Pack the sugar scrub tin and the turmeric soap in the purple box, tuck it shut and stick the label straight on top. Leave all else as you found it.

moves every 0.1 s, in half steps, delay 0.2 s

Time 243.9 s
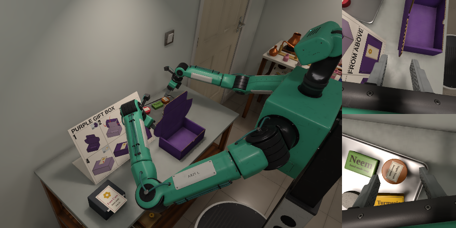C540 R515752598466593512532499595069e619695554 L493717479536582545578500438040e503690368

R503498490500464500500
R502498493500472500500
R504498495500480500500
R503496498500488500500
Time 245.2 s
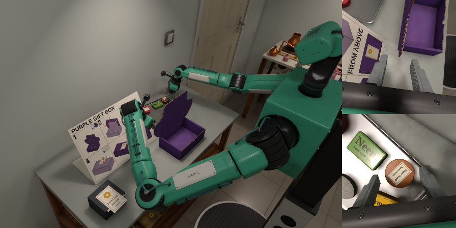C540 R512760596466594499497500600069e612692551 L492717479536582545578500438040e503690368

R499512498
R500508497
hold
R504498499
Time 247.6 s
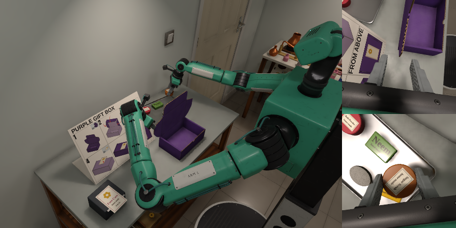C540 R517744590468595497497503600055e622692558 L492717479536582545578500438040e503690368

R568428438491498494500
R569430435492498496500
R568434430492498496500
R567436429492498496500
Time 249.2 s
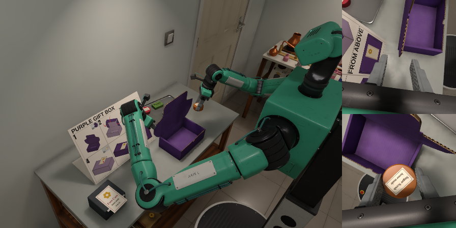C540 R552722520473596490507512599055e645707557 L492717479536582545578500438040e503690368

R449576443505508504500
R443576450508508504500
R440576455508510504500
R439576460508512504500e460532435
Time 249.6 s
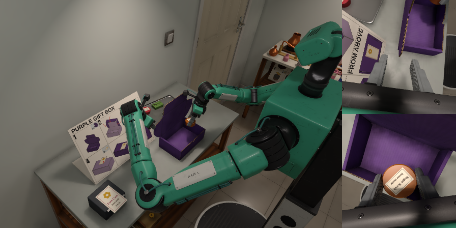C540 R542736509471596495513509599055e639713549 L493717479536582545578500438040e503690368

R447574472509512506500e470530438
R459568481510512507500
R477558492
R493550498504502502500
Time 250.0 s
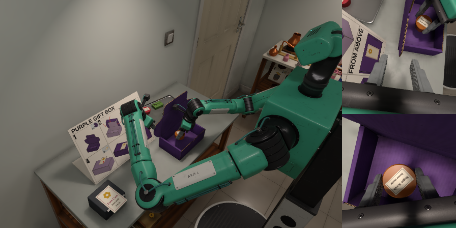C540 R530753500469595504520503598055e630719536 L492717479536582545578500438040e503690368

R502538503
R502526503501500502513
hold
R503502500
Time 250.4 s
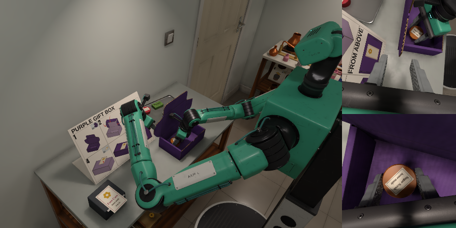C540 R526764499467594508523499597055e630722531 L492717479536582545578500438040e503690368

hold
hold
hold
R503476500
R504450502498502501500
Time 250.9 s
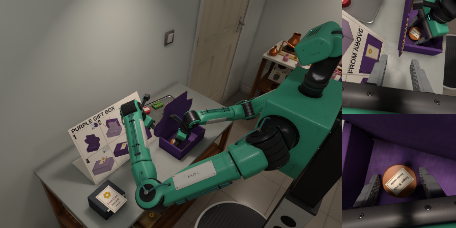C540 R526766499467594509523499597068e630722531 L492717479536582545578500438040e503690368

R511428509497504502500
R523420518497506502500
R538416532495506504500
R552418544494508502500e533482545
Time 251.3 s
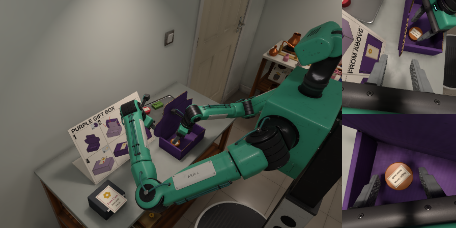C540 R528755500466594508525501597068e630721533 L492717479536582545578500438040e503690368

R557424555494508502500
R556428560495508504500
R556432563495506504500
R554432567497506502500
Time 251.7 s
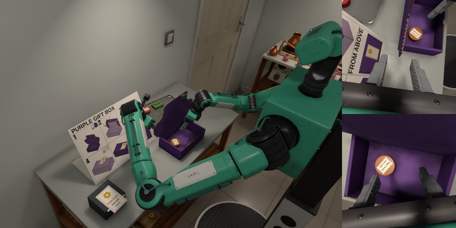C540 R538738510464593506531506595068e637718541 L493717479536582545578500438040e503690368

R550432572497506502500
R544434577496508501514
R537438582496508501500
R533442585497506500500
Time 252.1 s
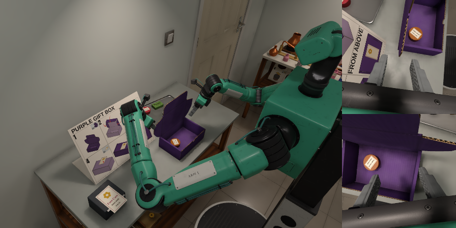C540 R549724525462592505535509593068e647713551 L492717479536582545578500438040e503690368

R523448592498506501500
R510460599498508501500
R495482598500508500500
R480504594502508499500
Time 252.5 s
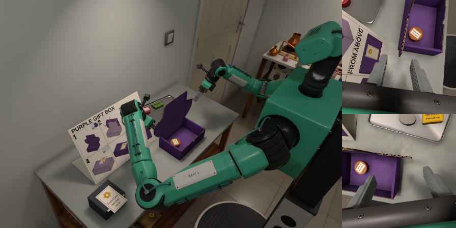C540 R554712547462592505540512591082e656704561 L493717479536582545578500438040e503690368

R468534585503508498500
R459554577505508496500
R456572565505506496500
R455582553508504497500
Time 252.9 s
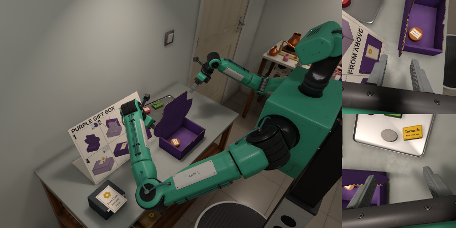C540 R549716564464593507545511589082e655702563 L493717479536582545578500438040e503690368

R455588540508504497500
R456590535508504497500
R456590532508504497500
R458584528508504497500
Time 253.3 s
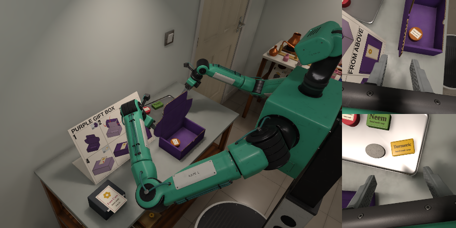C540 R539733575467594512548506587082e649704560 L493717479536582545578500438040e503690368

R467566522
R478548514504502499500
R489524505
R497506500
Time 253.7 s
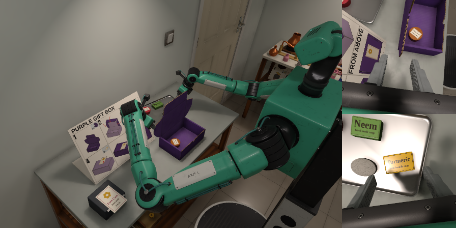C540 R531750581469594516550501586082e641706556 L492717479536582545578500438040e503690368

hold
hold
hold
hold
hold
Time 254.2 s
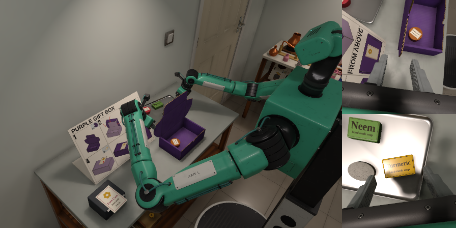C540 R530752582470594518551500586082e639707555 L493717479536582545578500438040e503690368

R500498497
hold
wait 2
R495516504
R488532507500498500500
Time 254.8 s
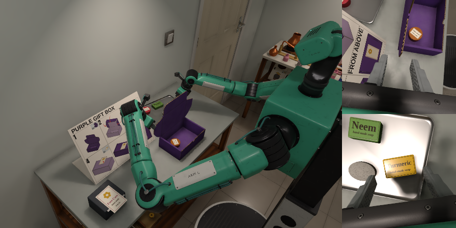C540 R530752581470594518551500586082e639707554 L492717479536582545578500438040e503690368

R486546508
R488548507e477502489
R491542504e481502491
R495528504e484500492
